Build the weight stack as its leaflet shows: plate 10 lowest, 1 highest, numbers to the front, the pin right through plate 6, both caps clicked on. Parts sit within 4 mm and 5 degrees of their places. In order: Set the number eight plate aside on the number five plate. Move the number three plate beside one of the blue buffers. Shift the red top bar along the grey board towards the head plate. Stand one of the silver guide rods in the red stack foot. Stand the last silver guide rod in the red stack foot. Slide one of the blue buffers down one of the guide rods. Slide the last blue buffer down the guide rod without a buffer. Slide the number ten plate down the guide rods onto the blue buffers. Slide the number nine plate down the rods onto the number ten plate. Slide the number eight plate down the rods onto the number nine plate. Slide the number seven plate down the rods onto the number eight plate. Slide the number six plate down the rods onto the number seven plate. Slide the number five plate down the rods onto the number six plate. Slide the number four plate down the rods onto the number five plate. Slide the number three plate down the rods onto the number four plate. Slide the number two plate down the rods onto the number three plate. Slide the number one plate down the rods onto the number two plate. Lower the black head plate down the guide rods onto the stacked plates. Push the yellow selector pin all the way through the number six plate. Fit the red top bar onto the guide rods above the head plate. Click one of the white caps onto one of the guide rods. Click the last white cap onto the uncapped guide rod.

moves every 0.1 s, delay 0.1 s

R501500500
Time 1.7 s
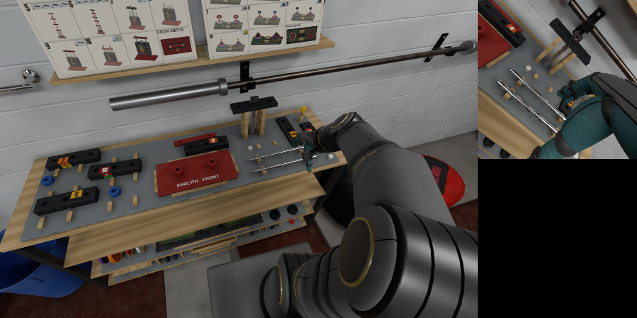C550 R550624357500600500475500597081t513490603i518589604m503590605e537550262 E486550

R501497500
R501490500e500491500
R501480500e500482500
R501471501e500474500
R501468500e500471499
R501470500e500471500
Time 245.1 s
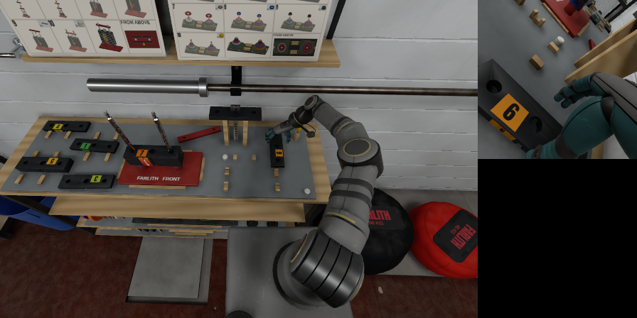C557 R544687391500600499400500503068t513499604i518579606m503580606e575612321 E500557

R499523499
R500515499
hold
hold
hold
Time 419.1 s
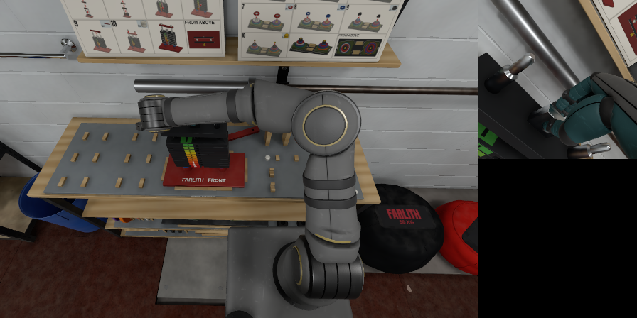C558 R469624361515598515513483598000t512534603i518544604m506549606e537563305 E500557

Re497506507
hold
R502498498
hold
hold
hold
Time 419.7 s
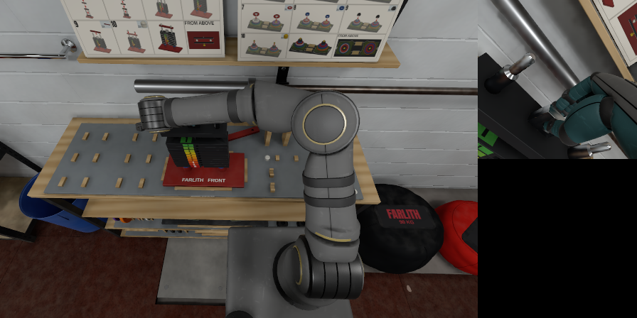C557 R469624361515598515513483598000t512535603i518544604m506549606e537564307 E500557

R501494498503500500500
R501490498506500500500
R501490498506500500500
hold
R502493499
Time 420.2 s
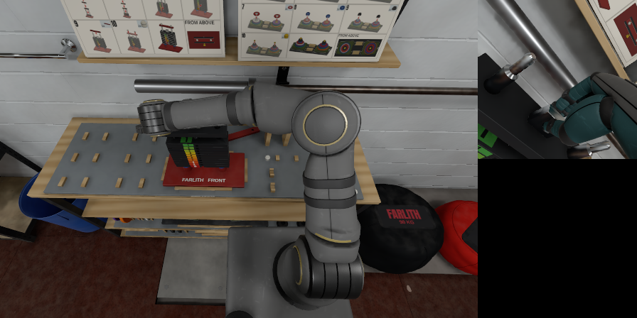C558 R470624361515597519512479597000t512534603i518543604m506549606e537564306 E500557

R502497498
R502499498
hold
R501499498501500500500
hold
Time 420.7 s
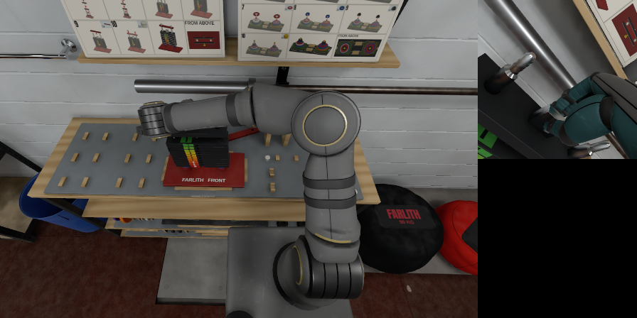C557 R469624361515597520513478597000t512534603i518544604m506549606e537563306 E500557

hold
hold
R501494499499500499500
R501490499498500497500
R501488499498500496500
R501487498499500495500
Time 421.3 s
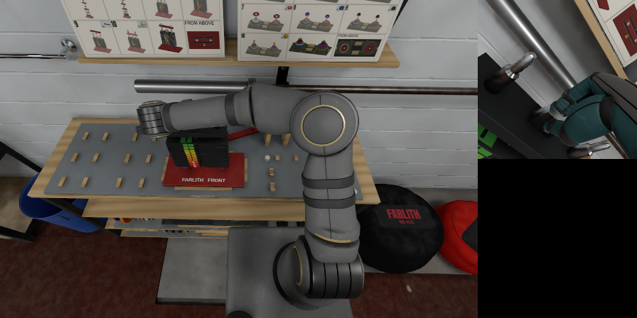C557 R469624361515597519513479597000t512534603i518543604m506549606e536564306 E500557

R501487497
hold
R501493498
R501497498
R501500498
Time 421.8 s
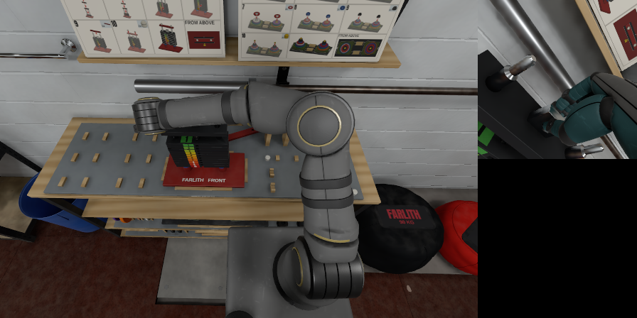C558 R470623361520596517512480597000t513534603i518543604m506549606e535564306 E500557

R501502498
hold
R502497498
hold
hold
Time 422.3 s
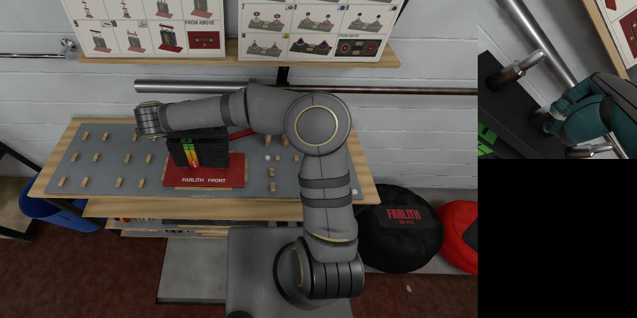C558 R469626361520596517512480597000t513534603i518543604m506549606e535565306 E500557

hold
hold
R501500498
R501506498
R501507498
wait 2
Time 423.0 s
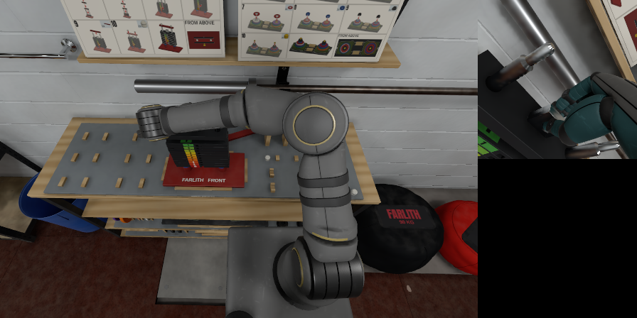C558 R469628361520596518512480597000t512534603i518544604m506549606e534565307 E500557

hold
hold
R501494498500500499500
R501490498500500497500
R501488498
R501487498500500496500
